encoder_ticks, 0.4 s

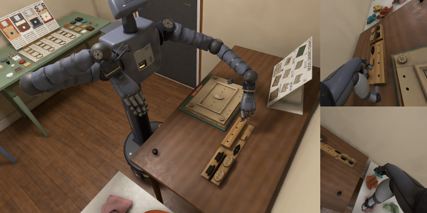R joints -4 110 42 126 102 -81 48, 401 -300 451, 0 0 -100, 100 0 0, 96, tips 15 -12 123, 21 106 124, 4 106 125, -13 107 122, -28 104 102. L joints 57 39 -61 69 89 -58 -44, 630 215 69, 0 0 -100, -50 86 0, 35, tips 15 -13 111, 15 -82 112, 7 -44 74, -10 -40 66, -21 -39 59. Torso joints 767. Base. Camera 933 -618 1052, -53 44 -72, 72 69 -11
1999,3296,2531,3479,3205,1125,2595,96,15,-12,123,21,106,124,4,106,125,-13,107,122,-28,104,102,2696,2492,1356,2829,3055,1388,1550,35,15,-13,111,15,-82,112,7,-44,74,-10,-40,66,-21,-39,59,767,0,0,2048

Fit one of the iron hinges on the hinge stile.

2002,3293,2531,3481,3205,1123,2595,96,15,-12,123,21,106,124,4,106,125,-13,107,122,-28,104,102,2697,2488,1355,2828,3052,1388,1552,35,15,-12,111,15,-81,112,7,-44,74,-10,-40,66,-21,-39,59,767,0,0,1910
